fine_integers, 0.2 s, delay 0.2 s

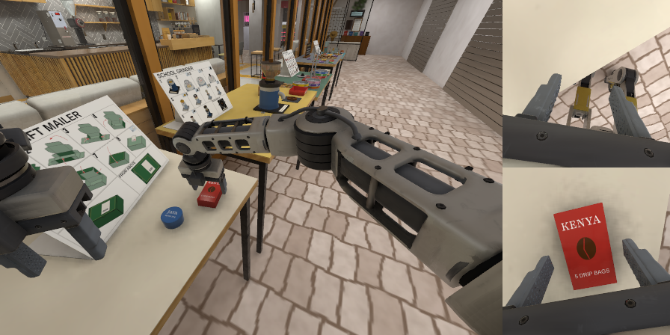R 582 -38 43, 22 -12 -97, -48 -88 0, 86. L 319 163 212, 0 0 -100, 1 -100 0, 60. Base. Head -18 37. Camera 123 -27 452, 76 -25 -60, -31 -95 0
58245,-3751,4349,29605,-7607,3804,8558,31874,16291,21193,-31386,-99,37,5974,0,0,0,-3145,6415

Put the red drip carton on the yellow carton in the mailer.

58685,-4002,2448,29616,-7598,3854,8558,31888,16280,21183,-31387,-99,43,5974,0,-3,0,-3135,6417
